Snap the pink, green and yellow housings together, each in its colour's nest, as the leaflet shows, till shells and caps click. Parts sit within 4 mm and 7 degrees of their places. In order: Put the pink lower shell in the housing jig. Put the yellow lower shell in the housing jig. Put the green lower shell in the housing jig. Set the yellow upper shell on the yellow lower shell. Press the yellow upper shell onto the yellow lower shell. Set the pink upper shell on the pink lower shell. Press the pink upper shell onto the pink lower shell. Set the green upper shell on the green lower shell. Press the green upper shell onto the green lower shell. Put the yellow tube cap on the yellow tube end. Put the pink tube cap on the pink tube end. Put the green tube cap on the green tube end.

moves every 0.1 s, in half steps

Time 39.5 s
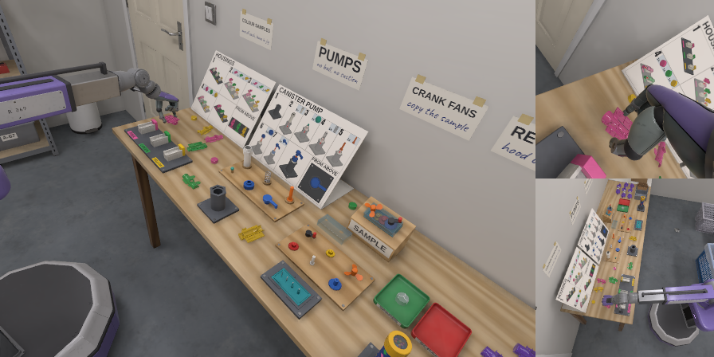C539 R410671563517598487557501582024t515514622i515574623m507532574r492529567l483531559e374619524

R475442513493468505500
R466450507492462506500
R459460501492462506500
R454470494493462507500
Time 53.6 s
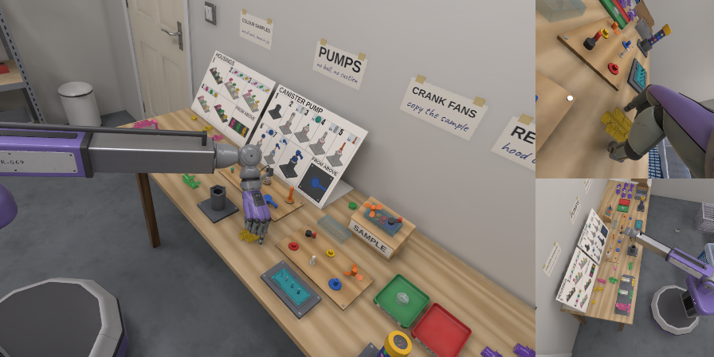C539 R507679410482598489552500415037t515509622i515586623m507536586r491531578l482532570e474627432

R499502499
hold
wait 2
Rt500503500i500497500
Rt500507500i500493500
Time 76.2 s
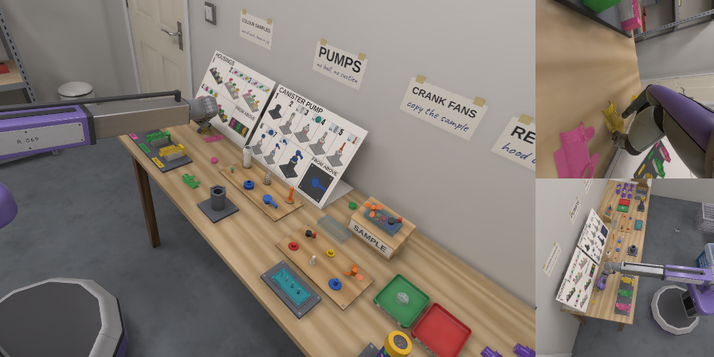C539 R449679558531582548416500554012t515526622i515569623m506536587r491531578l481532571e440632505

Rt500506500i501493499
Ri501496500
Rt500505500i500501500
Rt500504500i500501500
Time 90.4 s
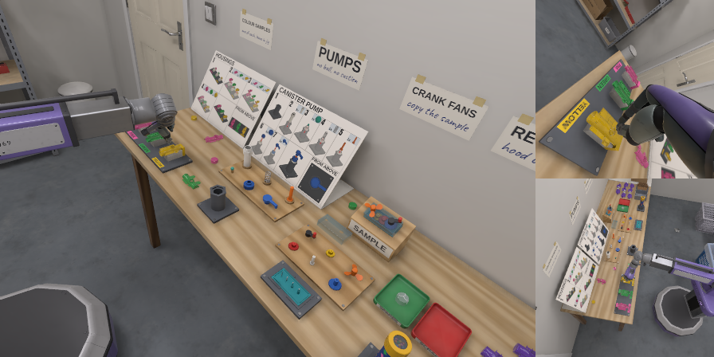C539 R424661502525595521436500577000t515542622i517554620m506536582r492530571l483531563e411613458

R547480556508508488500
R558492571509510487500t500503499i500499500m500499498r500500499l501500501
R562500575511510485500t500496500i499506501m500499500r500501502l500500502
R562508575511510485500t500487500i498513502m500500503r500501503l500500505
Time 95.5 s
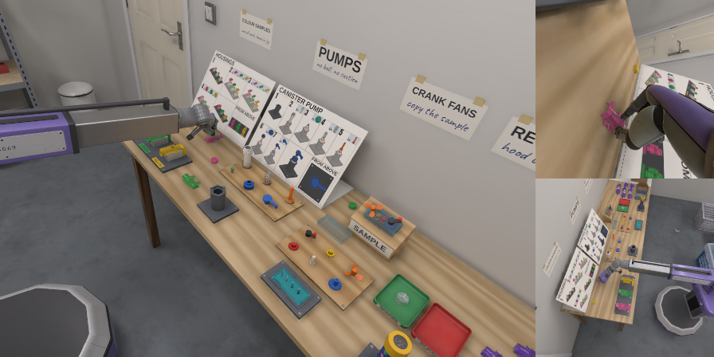C539 R461679543549582530449499586000t515535622i516563622m506533578r492530570l483530561e434633490

R499490499
R499480499m500500497r500499496l500501499
R493464499
R483448501
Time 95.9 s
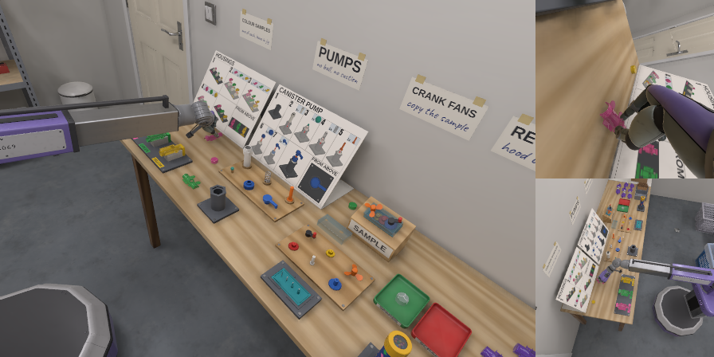C539 R461676543549582530449499586000t515535622i516563622m506532574r492529567l483531559e433630490

R458440502
R424444504
R398454505
R387462506501502501500
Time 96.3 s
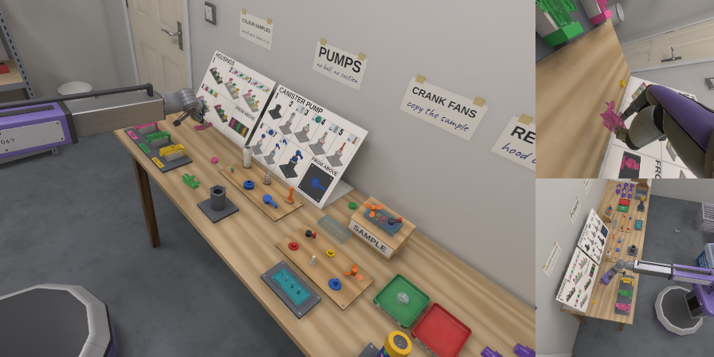C539 R447665544549582530449499586000t515535622i516563622m506532574r492528567l483531559e420620490

R387468506
R386472507
R384478509
R383486508501498501500
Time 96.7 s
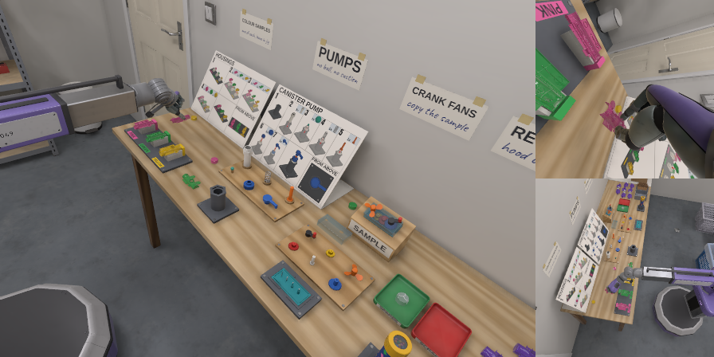C539 R424660545549582530450499587000t515535622i516563622m506532574r492528567l483531559e398616489

R383490508
R384496506500500503500
R394500507500500503500
R415504504
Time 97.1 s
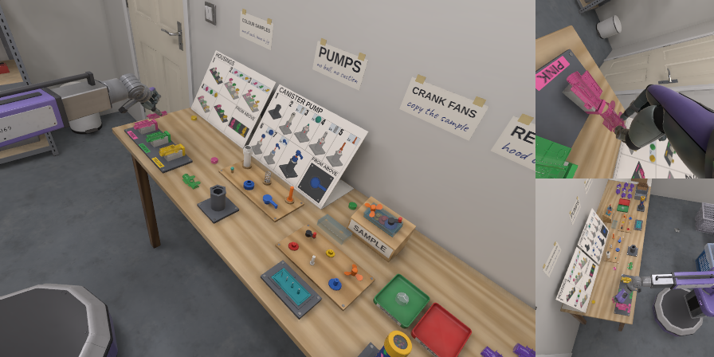C539 R400659547549582530450498587000t515535622i516563622m506532574r492528567l483531559e378615489

R445504501
R474502499
hold
hold
hold
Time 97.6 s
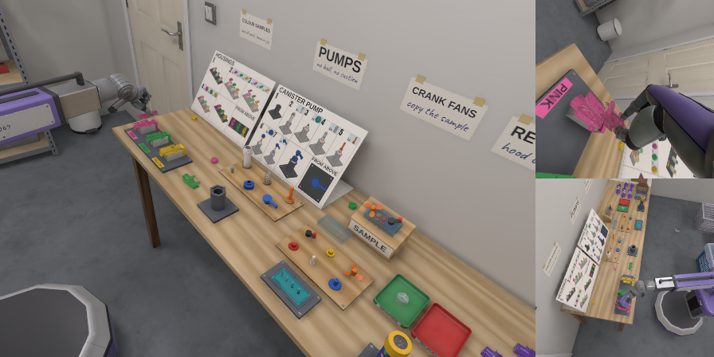C539 R393660547548582530450498586000t515535622i516563622m506532574r492528567l483531559e371616489

hold
R501498499
hold
R501498499
Rt502508498i500495499m500500499r500501498
hold
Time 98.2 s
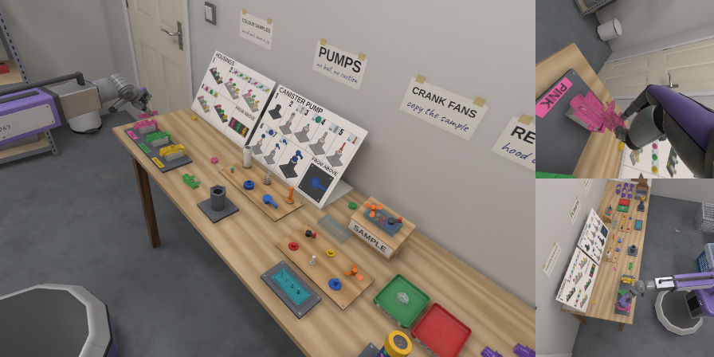C539 R393660547548582530450498586000t516535622i516563622m506532573r492529566l483531559e372616489

hold
R486506485501498501500
R475514474503494503500
R475518474
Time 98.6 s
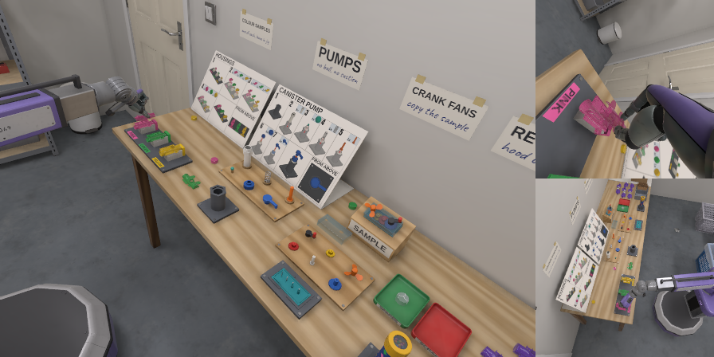C539 R390662544547582532448496585000t516535622i516563622m506532573r492529566l483531559e370617486

R485518484501496501500
R494522492
R498522496
R500516497
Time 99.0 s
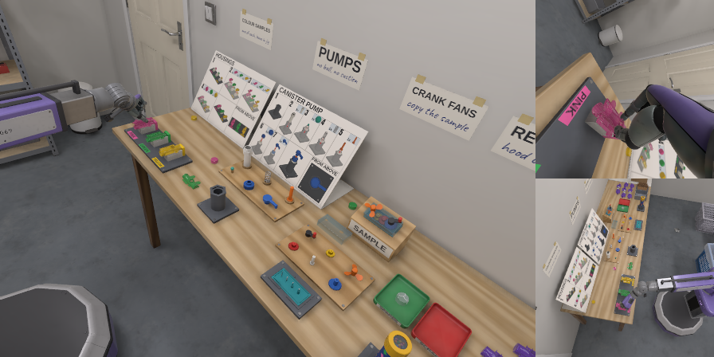C539 R388666543546582533447496585000t516535622i516563622m506532573r492529566l483531559e369621484

R501512499
R501508499
Rt501506498i500496499
Rt500502499i500499500r500500499
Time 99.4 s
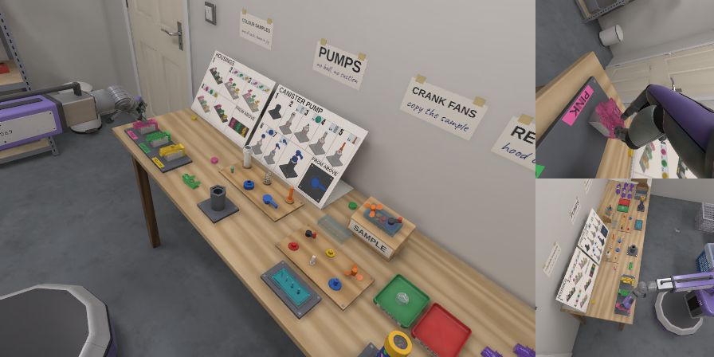C539 R388668543546582533447496585000t516535622i516563622m506532573r492529566l483531559e369623484

Rt500499500i500499500r500500499l500500499
Ri500501500r499500500l500500499
Rt500499500r499500500l500500501
Ri500501500r500500501l500500501
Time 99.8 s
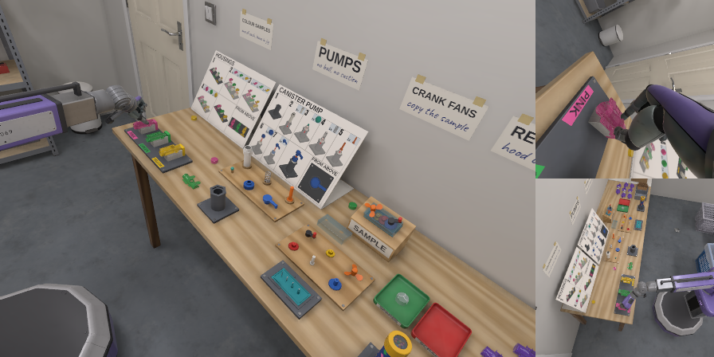C539 R388668543546582533447496585000t515534622i516565623m506532573r492529566l482531558e369623484

Rt501497500i500503500r501500500
Rt500492500i499506501m500501503r500500503l500500502
Rt500490500i500508501m500502507r499501507l500500507
Rm500501505l500500505
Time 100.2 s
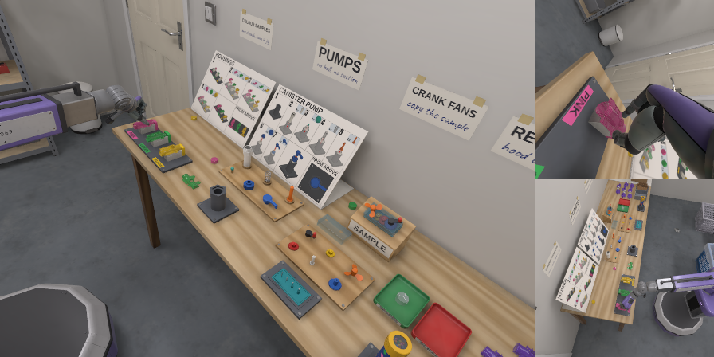C539 R388668543546582533447496585012t515525622i515571623m507534578r492530572l482531563e369623484

Ri500502500m500501503r500502506l500501505
Rm500501503r500501503
Rm500501503r500501503l500501506
Rm500501503r500500502
R498498496499498501500m500501503r500500502
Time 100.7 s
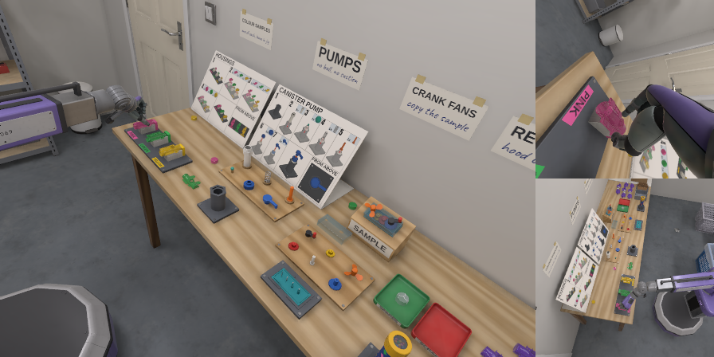C539 R388668543546583533447496584015t515523622i515572623m507535582r492531578l482532569e369623484

R487496488492494509500m500501503
R476496479485490516500m500501503
R475496477484488518500
R479498481485488516500m500501502
